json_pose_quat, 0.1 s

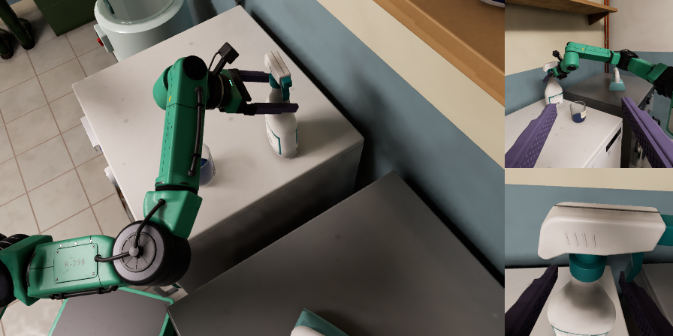R 535 -539 177, 51 -70 -50, -81 -59 0, 76. L 408 72 312, -15 -99 -7, -99 14 4, 80. Camera -2 -684 826, 47 21 -86, 25 -96 -10
{"right": {"position": [0.535, -0.539, 0.177], "rotation": [0.226, 0.772, -0.390, 0.448], "gripper": 0.076}, "left": {"position": [0.408, 0.072, 0.312], "rotation": [0.525, 0.489, -0.544, 0.434], "gripper": 0.080}}

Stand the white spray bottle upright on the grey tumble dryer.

{"right": {"position": [0.539, -0.536, 0.177], "rotation": [0.226, 0.772, -0.390, 0.447]}, "left": {"position": [0.408, 0.073, 0.312], "rotation": [0.525, 0.489, -0.544, 0.435]}}
